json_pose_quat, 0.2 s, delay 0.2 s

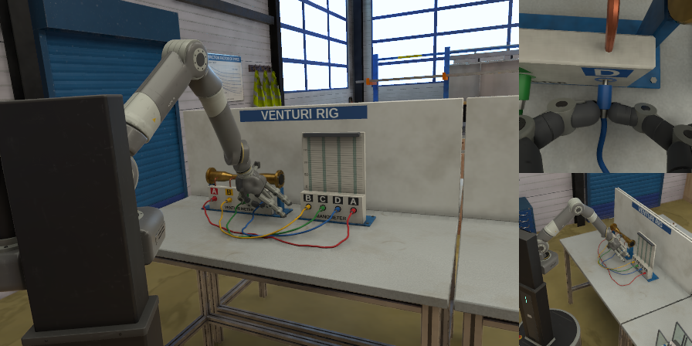R 646 -368 49, 44 -27 -85, -52 -86 1, 7, tips 0 -18 157, 30 108 170, 0 12 160, -30 107 170. Base. Camera -824 -316 479, 98 -4 -20, -5 -100 -6
{"arm": {"position": [0.646, -0.368, 0.049], "rotation": [0.076, 0.927, -0.258, 0.260], "gripper": 0.007, "thumb": [0.000, -0.018, 0.157], "index": [0.030, 0.108, 0.170], "middle": [0.000, 0.012, 0.160], "ring": [-0.030, 0.107, 0.170]}, "base": [0.000, 0.000, 0.000]}

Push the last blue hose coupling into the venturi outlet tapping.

{"arm": {"position": [0.649, -0.371, 0.052], "rotation": [0.066, 0.934, -0.261, 0.234], "gripper": 0.000, "thumb": [0.000, -0.002, 0.148], "index": [0.030, 0.100, 0.174], "middle": [0.000, -0.012, 0.144], "ring": [-0.030, 0.098, 0.175]}}
